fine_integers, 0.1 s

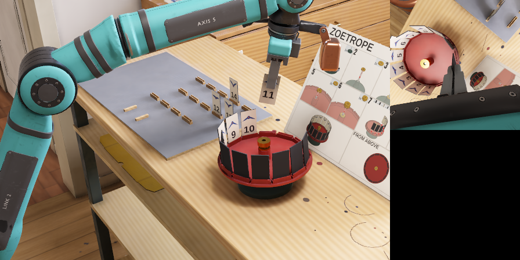R 812 -139 213, -18 11 -98, 52 85 0, 1. Camera 178 -1332 888, 30 81 -51, 92 -39 -8
81167,-13925,21310,-7977,-28310,-833,132

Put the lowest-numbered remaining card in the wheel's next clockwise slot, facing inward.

81116,-13888,20372,-7974,-28308,-840,32
